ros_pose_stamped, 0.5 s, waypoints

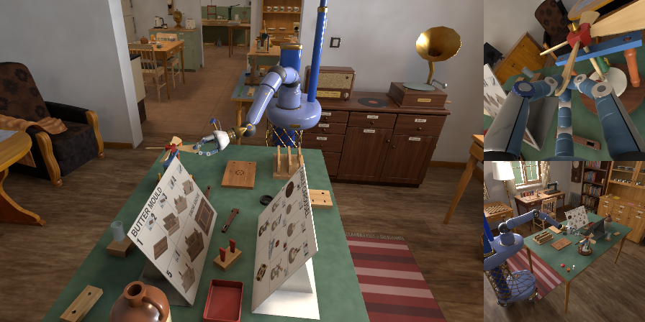R 713 -424 197, 48 -85 -21, -47 -4 -88, 1, tips 0 -10 147, 7 4 146, -6 4 146. Base. Camera 1866 -123 801, -87 -8 -49, -9 100 1
pose: {position: {x: 0.7130, y: -0.4237, z: 0.1972}, orientation: {x: -0.357, y: 0.692, z: -0.627, w: 0.022}}
gripper: {position: 0.0007}
thumb: {thumb_x: 0.0000, thumb_y: -0.0100, thumb_z: 0.1470}
index: {index_x: 0.0066, index_y: 0.0042, index_z: 0.1459}
middle: {middle_x: -0.0058, middle_y: 0.0044, middle_z: 0.1459}
base: {forward: 0.0000, left: 0.0000, turn_left: 0.000}

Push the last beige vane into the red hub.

pose: {position: {x: 0.7118, y: -0.4327, z: 0.1966}, orientation: {x: -0.354, y: 0.689, z: -0.632, w: 0.021}}
gripper: {position: 0.0000}
thumb: {thumb_x: 0.0000, thumb_y: 0.0076, thumb_z: 0.1368}
index: {index_x: -0.0007, index_y: -0.0086, index_z: 0.1381}
middle: {middle_x: 0.0011, middle_y: -0.0086, middle_z: 0.1389}
base: {forward: 0.0002, left: 0.0003, turn_left: -0.001}
